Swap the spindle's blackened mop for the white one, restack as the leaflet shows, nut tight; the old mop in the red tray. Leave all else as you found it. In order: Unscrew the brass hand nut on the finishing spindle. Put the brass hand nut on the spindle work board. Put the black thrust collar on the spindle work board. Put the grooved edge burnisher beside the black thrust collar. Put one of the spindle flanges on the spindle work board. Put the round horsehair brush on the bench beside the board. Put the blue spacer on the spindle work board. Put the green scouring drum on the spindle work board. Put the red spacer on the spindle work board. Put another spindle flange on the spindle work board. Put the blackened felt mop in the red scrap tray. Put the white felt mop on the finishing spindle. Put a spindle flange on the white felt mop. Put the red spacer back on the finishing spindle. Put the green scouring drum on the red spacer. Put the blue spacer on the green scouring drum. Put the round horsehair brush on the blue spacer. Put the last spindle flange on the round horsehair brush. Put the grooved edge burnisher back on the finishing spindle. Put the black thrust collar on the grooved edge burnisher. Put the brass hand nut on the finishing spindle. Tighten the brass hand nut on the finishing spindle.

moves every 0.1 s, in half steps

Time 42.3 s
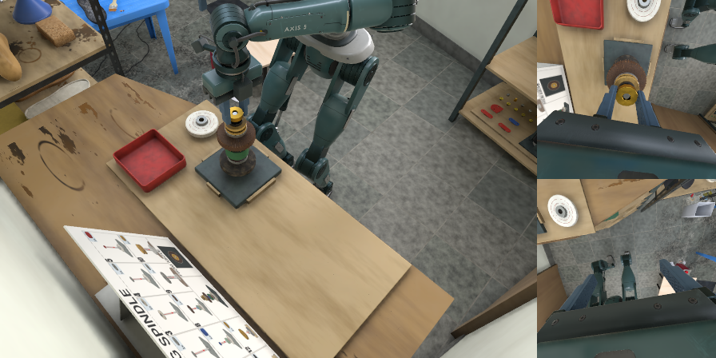C556 R449653495500600500425500566110e423612564 L486660400500600500580500560033e558606420

L500500500500384500500
L500500500500392500500e497484510
L500500500500432500500
hold
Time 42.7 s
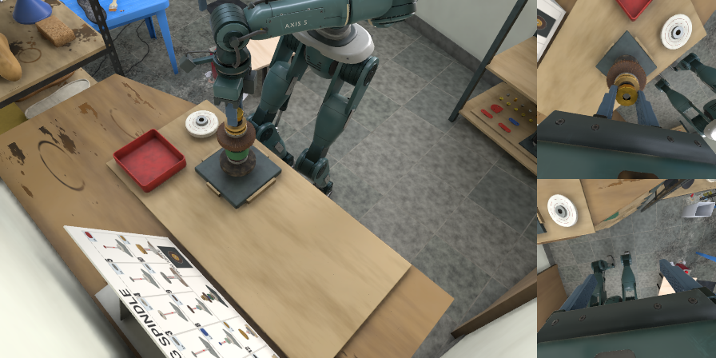C556 R449653495500600500425500566110e423612564 L486660400500600500521500598033e558603421

L500500500500496500500
hold
hold
L500500500500500500510
L500500500500500500509
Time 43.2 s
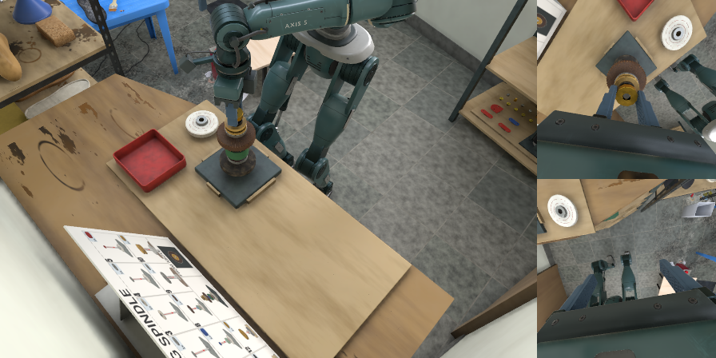C556 R449653495500600500425500566110e423612564 L486660400500600500519500598038e558603421

hold
hold
L500500500500508500500
L500500500500546500500
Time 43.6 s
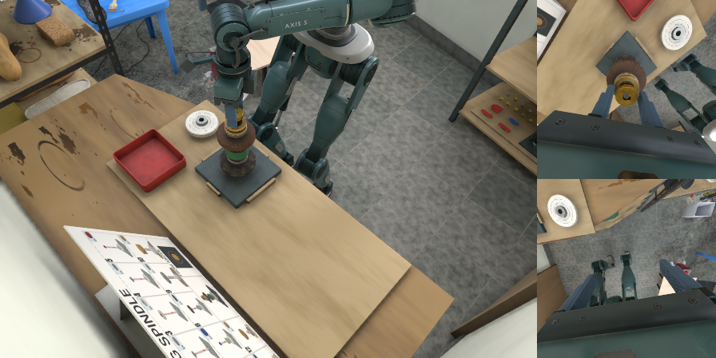C556 R449653495500600500425500566110e423612564 L486660400500600500522500598042e558603421

L500500500500588500500
L500500500500610500500e501512492
L500500500500614500500
L500500500500614500500
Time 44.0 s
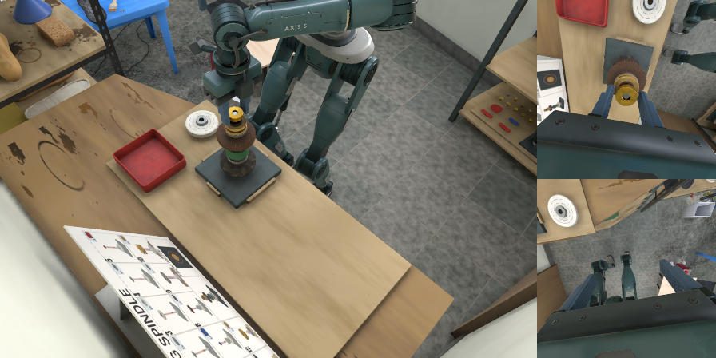C556 R449653495500600500425500566110e423612564 L486660400500600500574500567042e558606419

L500500500500614500500e501514494
L500500500500614500500
L498500500500614500500
L500500500500614500500e499512494
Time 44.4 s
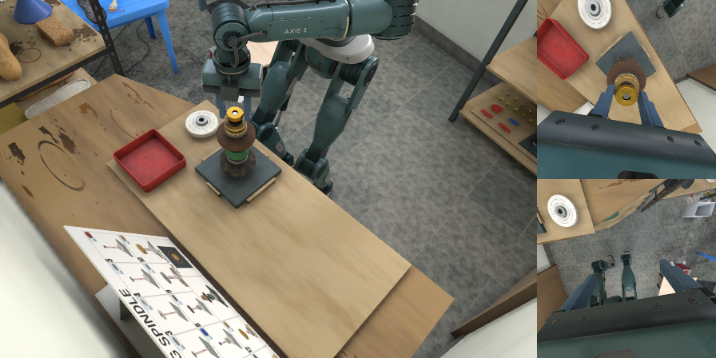C556 R449653495500600500425500566110e423612564 L486660400500600500598500479042e559610418

L500500500500614500500
L500500500500614500500e500508496
L500502500500614500500
L500500500500614500500
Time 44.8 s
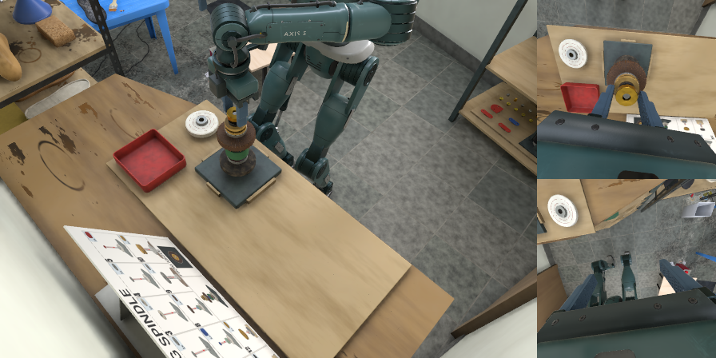C556 R449653495500600500425500566110e423612564 L486660400500600500550500413042e559612417

L500500500500614500500e498508498
L500500500500614500500
L500500500500614500500
L500500500500612500500e498510496
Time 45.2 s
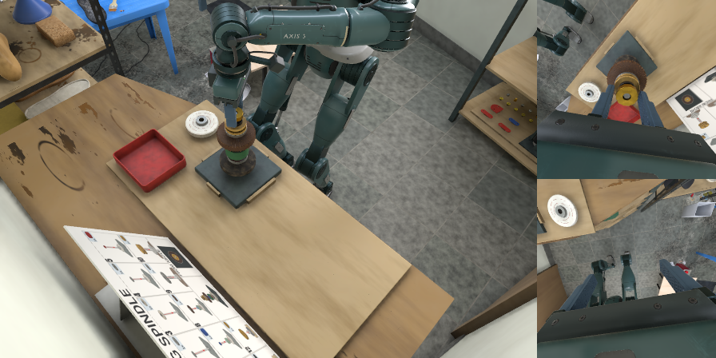C556 R449653495500600500425500566110e423612564 L486660400500600500469500405042e559614416

L500500500500612500500
L500500500500614500500e498506498
L500502500500616500500
L500500500500614500500
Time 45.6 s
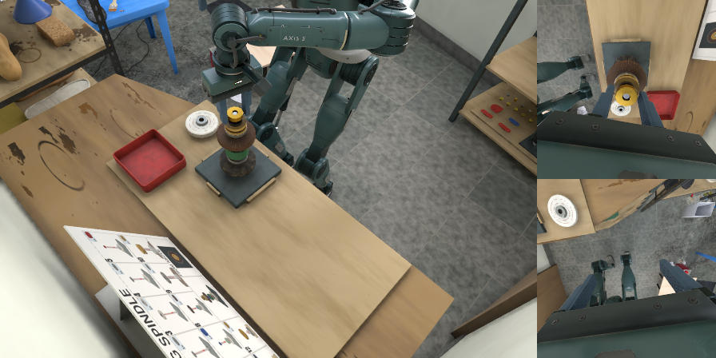C556 R449653495500600500425500566110e423612564 L486660400500600500414500450042e559616415

L500500500500614500500e500508498
L500500500500614500500
L500498500500614500500e500502500
L500500500500614500500
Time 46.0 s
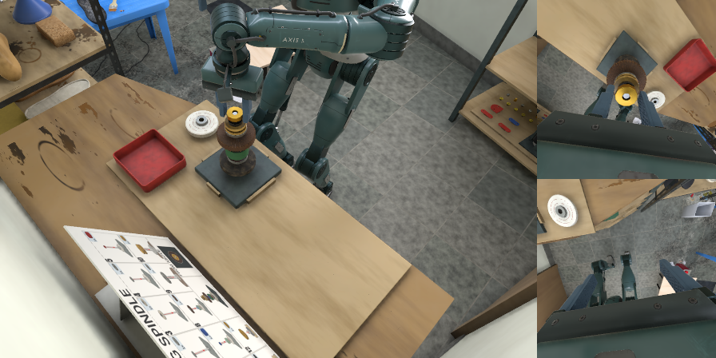C556 R449653495500600500425500566110e423612564 L486660400500600500409500541042e558618415

L500500500500606500500
L500502500500568500500
hold
L500500500500504500500
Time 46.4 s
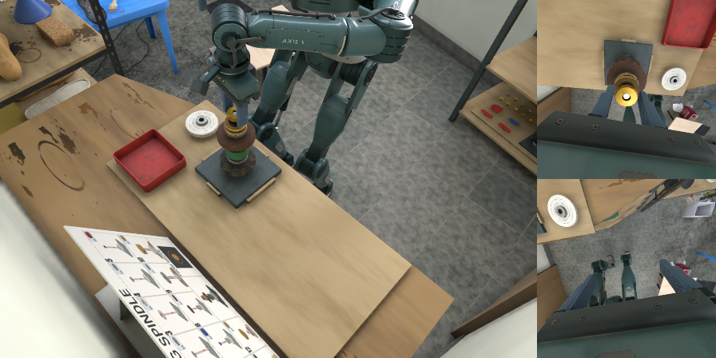C556 R449653495500600500425500566110e423612564 L486660400500600500440500580042e558619414

L500498500500500500487
hold
hold
hold
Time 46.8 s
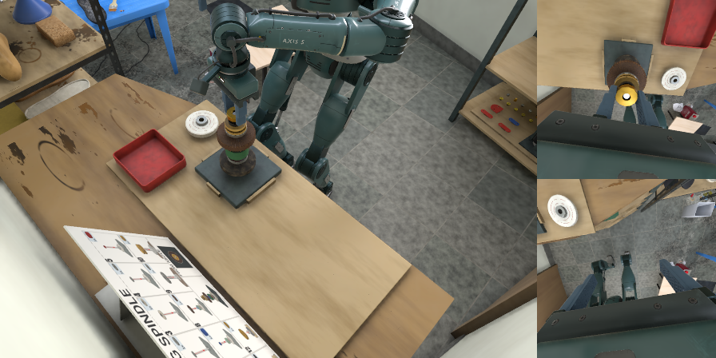C556 R449653495500600500425500566110e423612564 L486660400500600500440500580033e558619415

L500500500500492500500
L500500500500454500500e502492502
L500500500500412500500
L500500500500390500500
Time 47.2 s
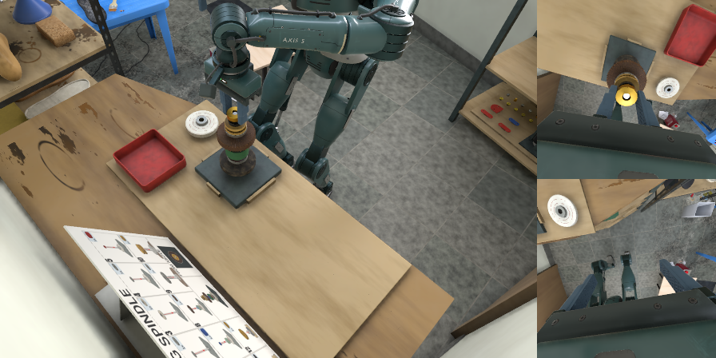C556 R449653495500600500425500566110e423612564 L486660400500600500418500557033e558618415

L500500500500386500500e502490502
L500500500498384500500
L500500500498384500500
L500500500500386500500e502488504
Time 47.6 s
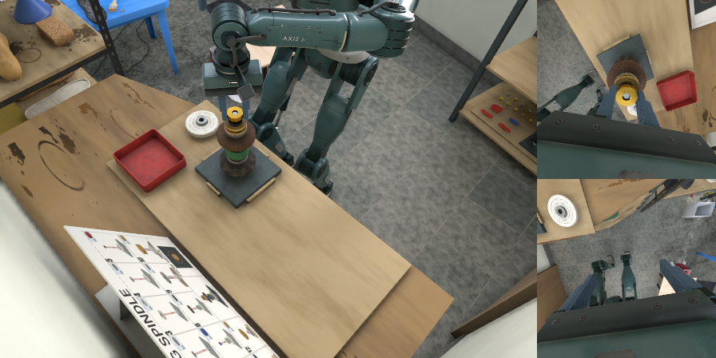C556 R449653495500600500425500566110e423612564 L486660400500600500401500487033e558617415

L500500500500386500500
L500500500500388500500
L500500500500386500500e502492502
L500500500500386500500
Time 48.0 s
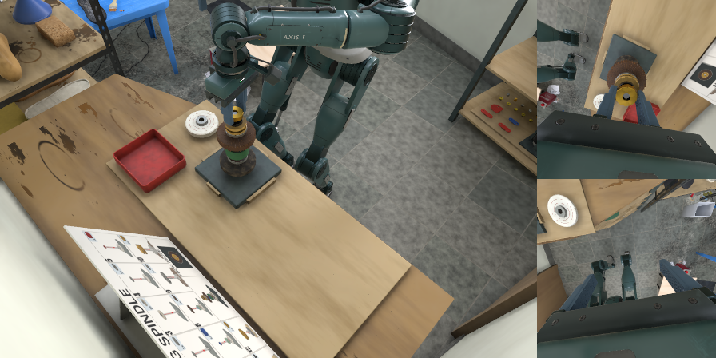C556 R449653495500600500425500566110e423612564 L486660400500600500452500412033e559615416

L500500500500386500500e502488504
L500500500498386500500
L500500500498384500500
L500500500500386500500e499484506
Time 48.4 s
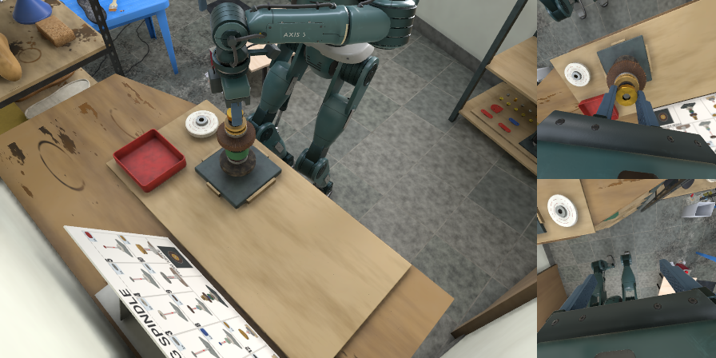C556 R449653495500600500425500566110e423612564 L486660400500600500533500406033e559613416

L500500500500386500500
L500500500500386500500
L500500500500386500500
L500500500500386500500e499484508
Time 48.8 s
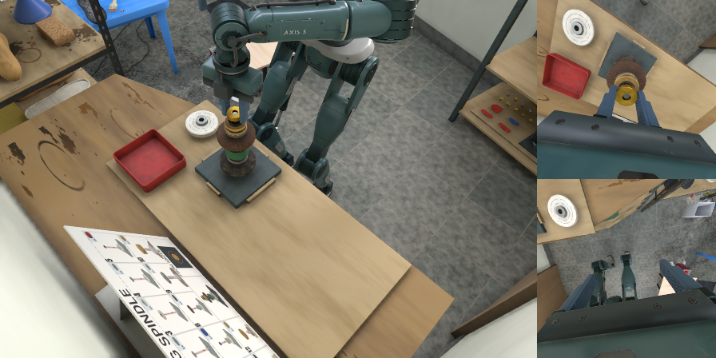C556 R449653495500600500425500566110e423612564 L486660400500600500592500461033e559610417

L500500500500386500500
L500498500500386500500
L500496500500386500500e499484508
L500496500498386500500
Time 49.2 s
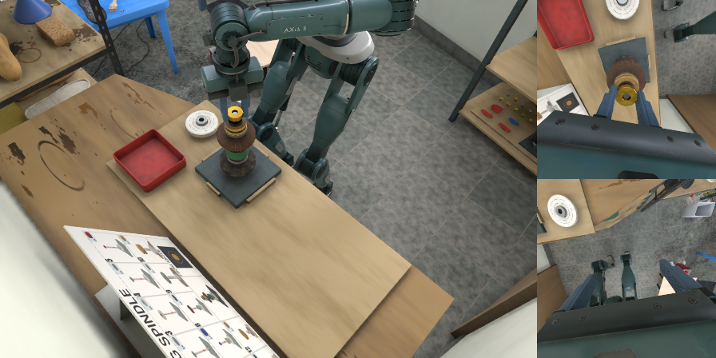C556 R449653495500600500425500566110e423612564 L486660400500600501590500543033e558607419

L500494500498386500500
L500496500500386500500e497482510
L500496500500394500500
L500496500500432500500
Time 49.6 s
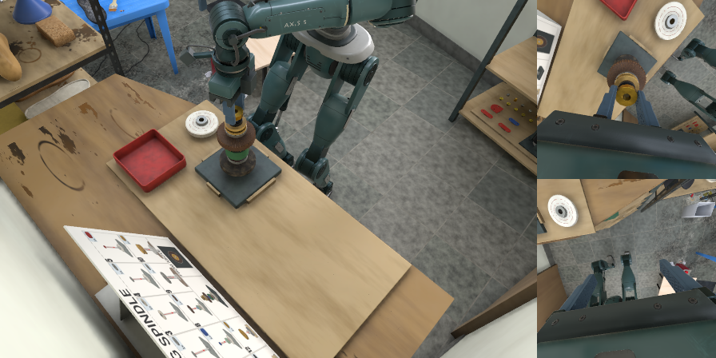C556 R449653495500600500425500566110e423612564 L486659400500600500531500595033e558603421

L500498500500474500500
hold
hold
L500482500
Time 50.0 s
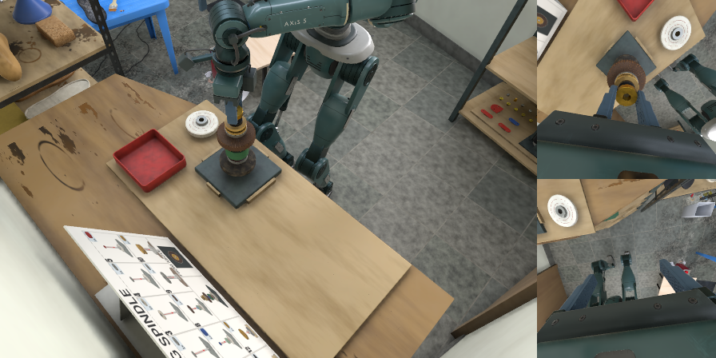C556 R449653495500600500425500566110e423612564 L486659400500600500519500598033e558603421

L500466500500504500500
L507458495500524500500
L515464488500548500500
L531480475500574500500e527500491
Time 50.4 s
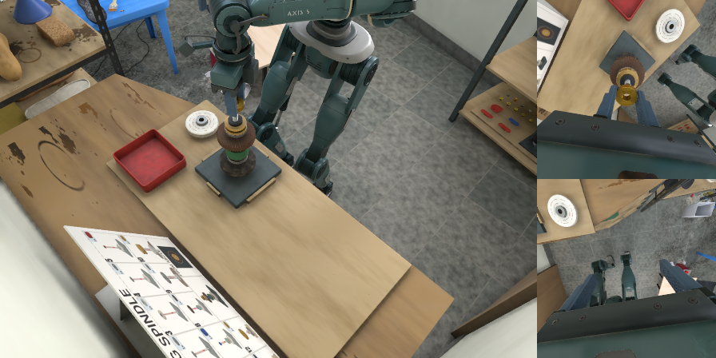C556 R449653495500600500425500566110e423612564 L486652399500600500531500595033e558602422

L546500465500592500500e540508482
L553524458500602500500e549522475
L555544456500604500500e551532471
L553558459500604500500e549536473
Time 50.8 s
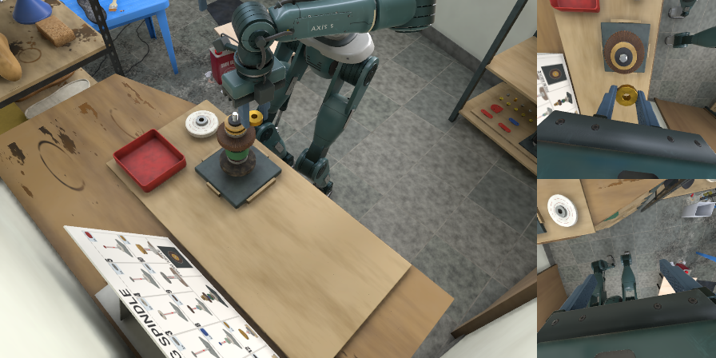C556 R449653495500600500425500566110e423612564 L498656390500600500588500547033e568606417

L548562463500604500500e545538475
L548564463500606498500e541540478
L548564463500606498500e538540482
L548566463500604500500e538540484
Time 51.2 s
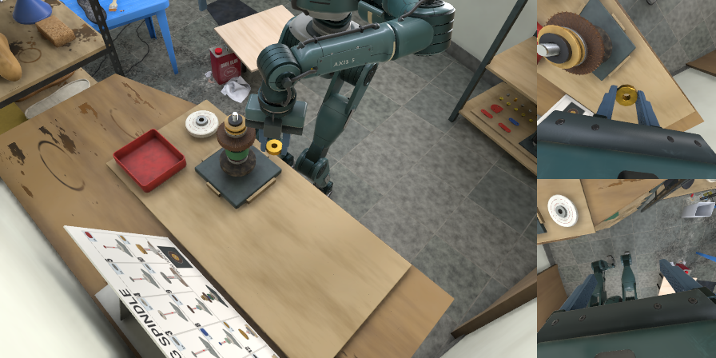C556 R449653495500600500425500566110e423612564 L508669383500600500596500472033e577614412

L546564465500602500500e536536488
L546564465500604500500
L546566465500604500500
L546564463500604500500
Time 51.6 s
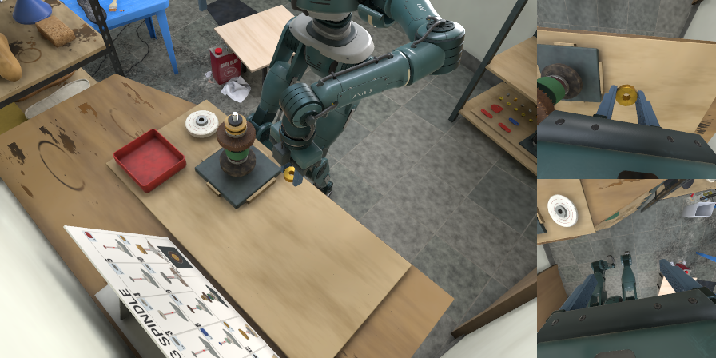C556 R449653495500600500425500566110e423612564 L518683375500600500551500414033e585623410

L548564463500604498500e521532494
L546564463500604498500e520528498
L546566465500606500500e517532496
L542566468500604500500e516534498
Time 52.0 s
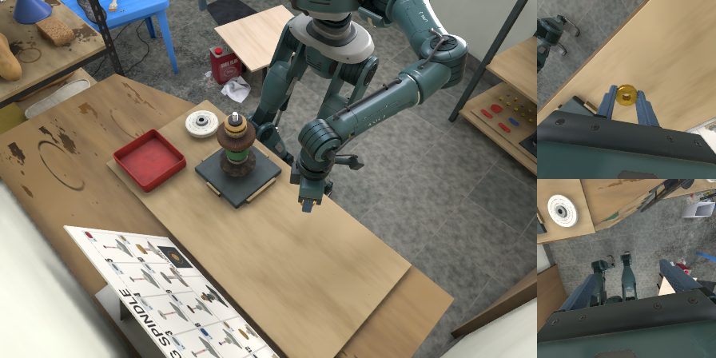C556 R449653495500600500425500566110e423612564 L528697367500600500477501403033e589630409

L537566472500602500500e512532499
L524556483500586500500
L511544491500564500500
L502530498500536500500
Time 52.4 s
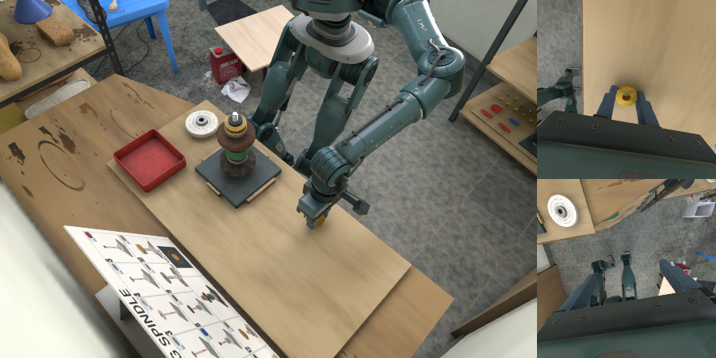C556 R449653495500600500425500566110e423612564 L533709363500600500427501431033e590636409

L500520500
hold
L500504500
L500504500500500500500
hold
L500500500
hold
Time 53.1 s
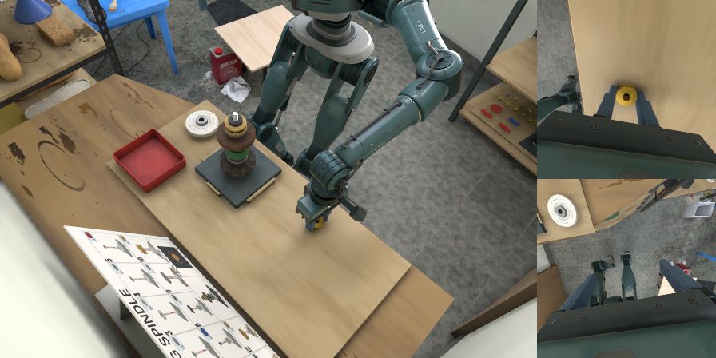C556 R449653495500600500425500566110e423612564 L533712363500600500421500439033e590637409

hold
hold
L500500500500500500510
hold
hold
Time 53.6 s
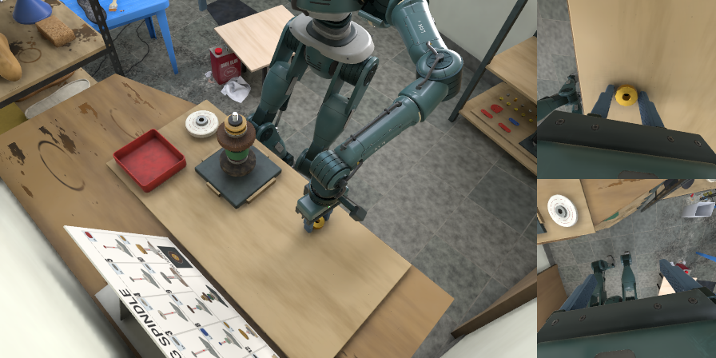C556 R449653495500600500425500566110e423612564 L533712363500600500421500439043e590637409

hold
L500500500500500500513
L499484506
L500464514498502500500
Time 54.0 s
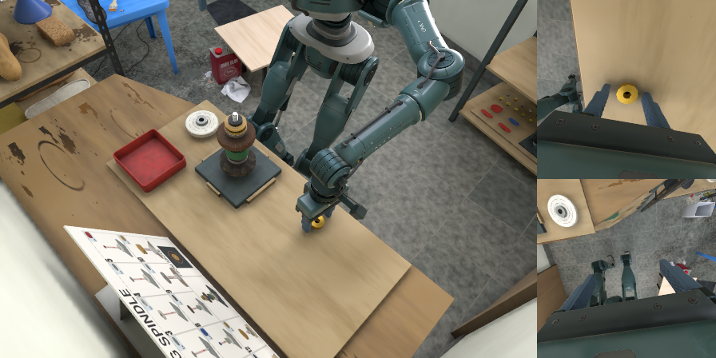C556 R449653495500600500425500566110e423612564 L533709364500600500420500439056e590637409

L489444527486516502500
L472436537469536505500
L457432544459548504500
L449432547457550503500
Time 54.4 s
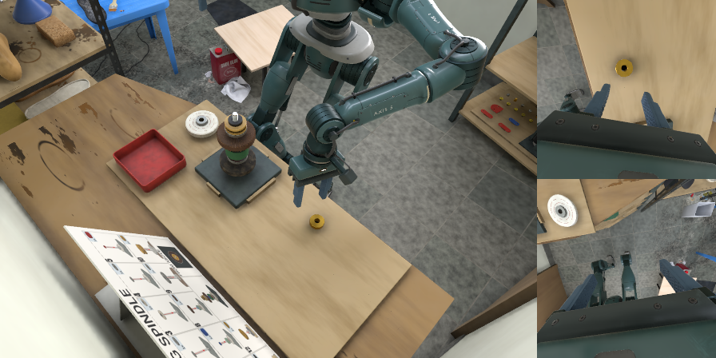C556 R449653495500600500425500566110e423612564 L528698370496598481409489459056e598631410

L444432550457552503497e517468508
L446432552457552503500e511470507
L444432552457552505500e507474507
L444432552457550505500
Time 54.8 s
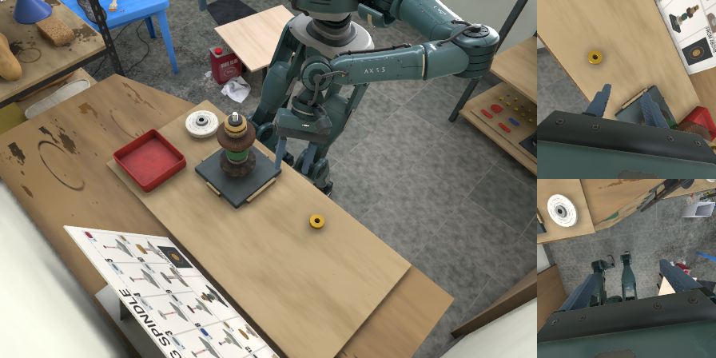C556 R449653495500600500425500566110e423612564 L515681382479585452402480507053e601625412

L444432554457550503500
L442430556457550503500
L441428558457552503500
L441430558459552504500
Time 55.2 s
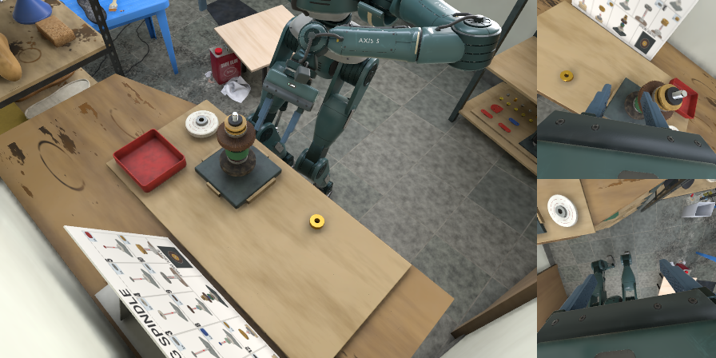C556 R449653495500600500425500566110e423612564 L503666395457567439413487548053e600621413

L442434554459550506500
L443446544459546506500e490484501
L445472524472534503500
L447502502486518500500
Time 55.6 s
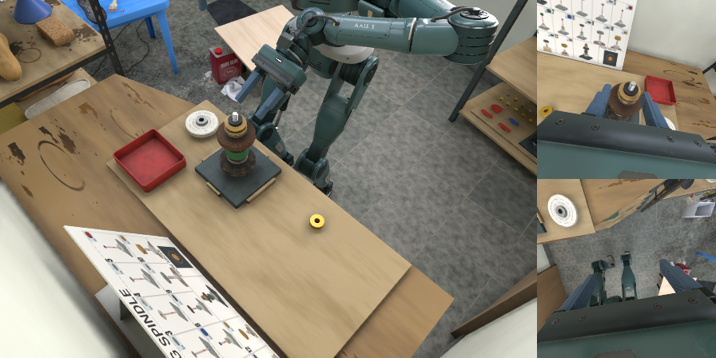C556 R449653495500600500425500566110e423612564 L492657402439551440430499571053e597617413

L453522485
L460526478
L478520483
hold
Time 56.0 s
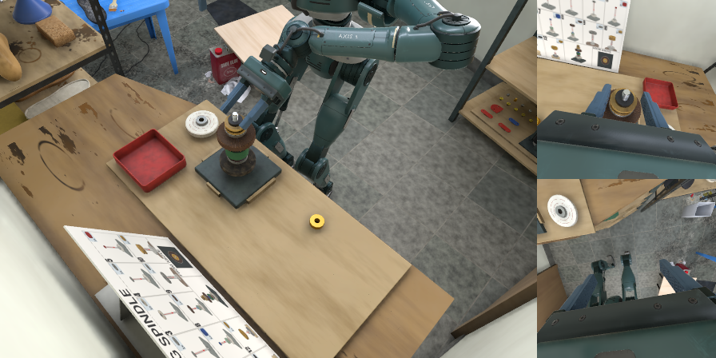C556 R449653495500600500425500566110e423612564 L484662398437550441431500573053e590619411

L500500500
hold
L500500500500500500488
L500500498
